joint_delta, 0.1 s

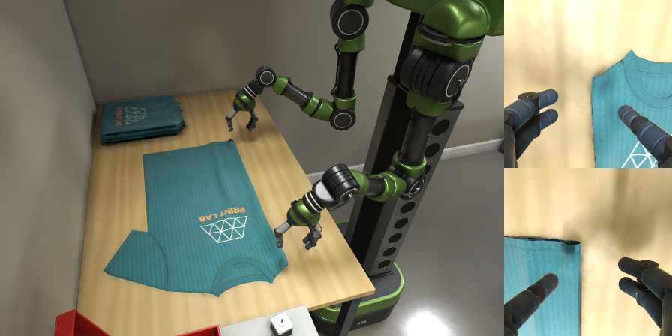R joints 22 -12 133 20 -77 155, 437 -316 905, 16 0 -99, -98 -10 -15, 63, tips 0 -40 145, 12 40 147, -12 40 146. L joints 19 -12 134 18 -76 159, 439 299 905, 15 0 -99, 98 -10 15, 63, tips 0 40 146, 12 -39 147, -12 -39 147. Torso joints 602. Base. Camera 742 881 1716, -22 -74 -64, -96 28 1

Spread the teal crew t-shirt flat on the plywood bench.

R487554510476408536499t500500499i500500500m500500500 L490551512482411531501i500500500m500500500 B500500500
